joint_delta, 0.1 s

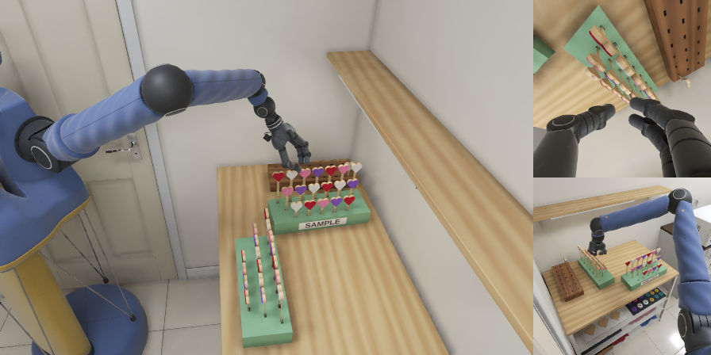R joints 1 123 -17 106 -65 -5 113, 563 -891 283, 16 -49 -85, 97 -6 22, 22, tips 0 -22 176, 15 22 178, -15 22 178. Torso joints 698. Base. Camera -531 -1324 1119, 70 37 -61, 47 -88 0

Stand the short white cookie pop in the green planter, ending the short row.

R432499547450534506418501t500501500i500500500m500501500 B500500500
